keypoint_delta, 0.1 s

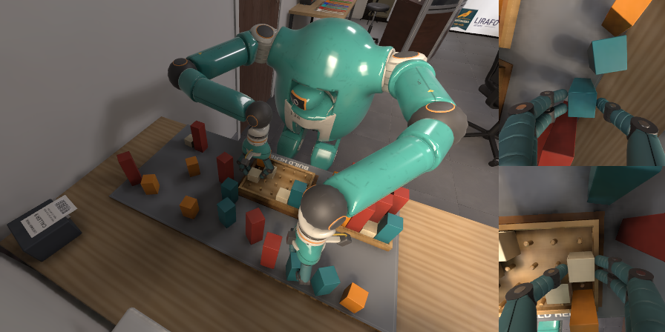R 30 588 519, -1 100 2, -90 -2 43, 38, tips 0 -29 145, 12 26 147, -12 26 147. L 127 548 206, 1 100 0, -6 0 -100, 41, tips 0 29 145, 12 -29 147, -12 -29 146. Base. Camera 1406, 2 73 68, 100 -2 0

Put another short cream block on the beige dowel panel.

R498476501514499493486499507t500492500i500509500m500509500 L500500500501500510500500491t500495500i500506500m500505500 B500500500
